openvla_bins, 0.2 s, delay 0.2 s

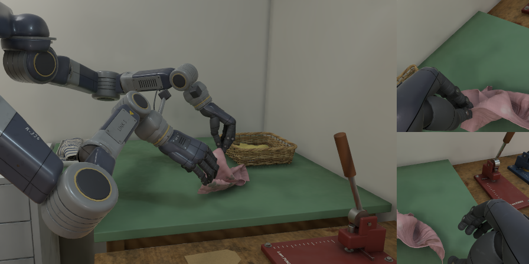R 4 96 943, 22 69 69, 91 11 -39, 43, tips 15 18 124, 21 76 125, 4 76 125, -13 77 122, -28 79 109. L 70 48 1104, -1 99 15, -100 0 -7, 0, tips 15 -42 125, 22 -51 126, 6 -48 125, -13 -47 122, -28 -49 110. Base. Camera 385, 2 -98 -21

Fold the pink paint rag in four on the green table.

129 134 134 128 128 128 115 128 128 128 128 128 128 128 128 128 128 128 128 128 128 128 128 128 128 128 128 128 0 128 128 128 128 128 128 128 128 128 128 128 128 128 128 128 128 128 128
